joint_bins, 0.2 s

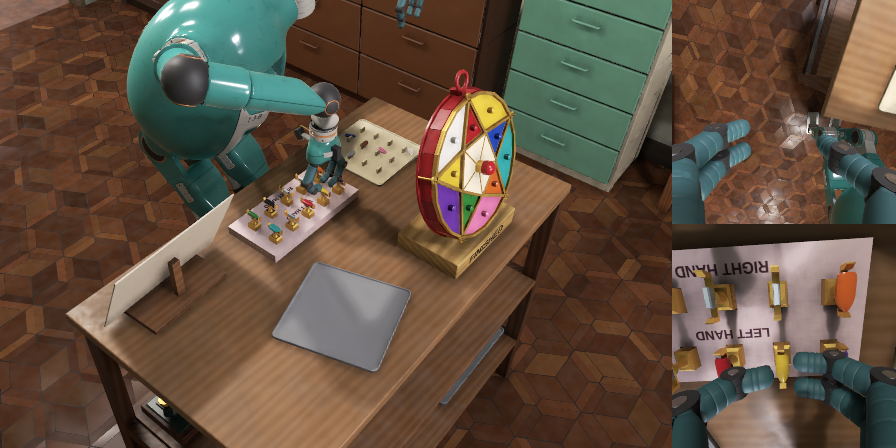R joints 147 76 -121 121 -72 65 162, 446 -210 65, 0 0 -100, 17 99 0, 15, tips 0 -17 130, 12 15 130, -12 15 130. L joints 111 115 -57 121 -62 102 -50, 362 379 211, 0 -1 -100, 2 -100 1, 60, tips 0 39 145, 12 -38 146, -12 -38 146. Torso joints 365. Base. Camera 1063 -1255 1090, -35 64 -68, 87 50 2

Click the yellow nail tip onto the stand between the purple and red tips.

128 129 128 128 128 129 127 16 128 133 128 128 124 128 128 124 128 128 128 128 128 128 128 128 121 128 128 128 128 128 128 128 128 128 128 128 128 128
